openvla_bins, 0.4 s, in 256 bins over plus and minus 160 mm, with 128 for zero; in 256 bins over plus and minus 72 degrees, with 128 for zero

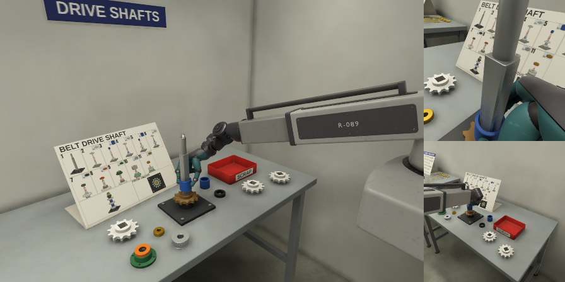R -98 150 937, -18 97 -14, -92 -12 38, 38, tips 15 18 122, 23 71 123, 6 71 123, -8 30 73, -17 31 64. Base. Camera 560, -1 -94 -33

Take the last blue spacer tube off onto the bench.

127 68 107 128 128 128 63 128 128 128 128 128 128 128 128 128 128 127 124 127 127 124 128 128 128
